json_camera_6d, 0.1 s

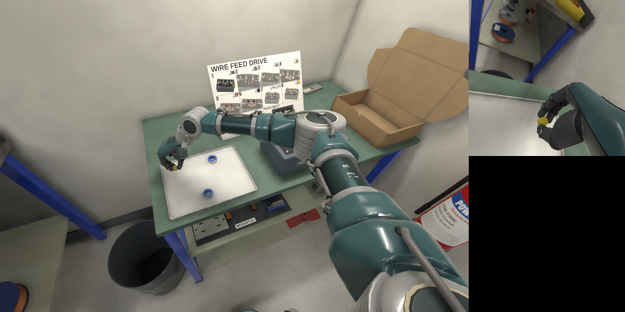R -211 37 700, 1 67 74, -99 -8 8, 8, tips 15 34 124, 24 57 125, 6 57 125, -10 42 57, -22 41 52. Camera 1442, 0 -67 -74
{"arm": {"position": [-0.211, 0.037, 0.700], "rotation": [-0.108, 0.736, -0.668, -0.994, -0.075, 0.078], "gripper": 0.008, "thumb": [0.015, 0.034, 0.124], "index": [0.024, 0.057, 0.125], "middle": [0.006, 0.057, 0.125], "ring": [-0.010, 0.042, 0.057], "little": [-0.022, 0.041, 0.052]}}

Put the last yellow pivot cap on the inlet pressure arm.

{"arm": {"position": [-0.166, 0.004, 0.681], "rotation": [-0.229, 0.720, -0.655, -0.974, -0.165, 0.159], "gripper": 0.000, "thumb": [0.016, 0.043, 0.121], "index": [0.023, 0.052, 0.124], "middle": [0.006, 0.052, 0.123], "ring": [-0.010, 0.042, 0.057], "little": [-0.021, 0.041, 0.052]}}
